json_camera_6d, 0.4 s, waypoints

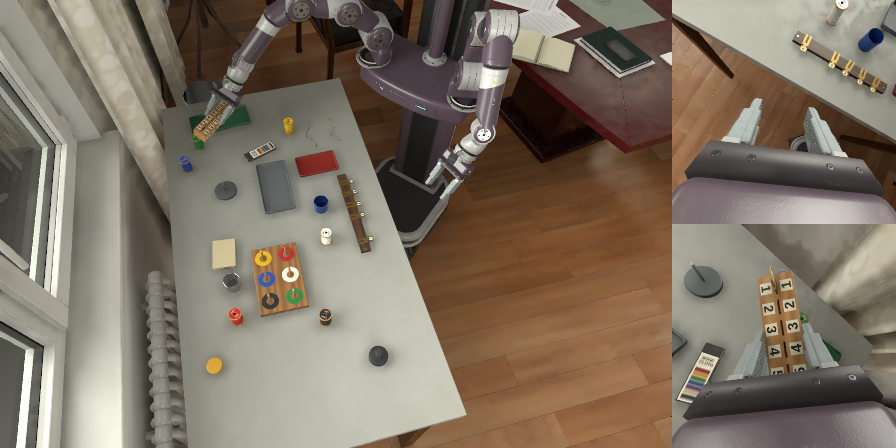R -433 -386 1690, -53 75 40, -83 -56 -6, 49. L 319 -113 1478, -47 71 52, -56 -70 44, 60. Base. Camera 1373, 0 -53 -85
{"right": {"position": [-0.433, -0.386, 1.690], "rotation": [-0.181, 0.362, -0.914, -0.827, -0.559, -0.057], "gripper": 0.049}, "left": {"position": [0.319, -0.113, 1.478], "rotation": [-0.682, 0.082, -0.727, -0.558, -0.702, 0.444], "gripper": 0.060}, "base": [0.000, 0.000, 0.000]}

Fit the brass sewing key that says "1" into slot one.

{"right": {"position": [-0.455, -0.432, 1.733], "rotation": [-0.555, 0.141, -0.820, -0.610, -0.740, 0.285], "gripper": 0.039}, "left": {"position": [0.320, -0.113, 1.478], "rotation": [-0.682, 0.085, -0.726, -0.559, -0.701, 0.443], "gripper": 0.060}, "base": [0.000, 0.000, 0.000]}
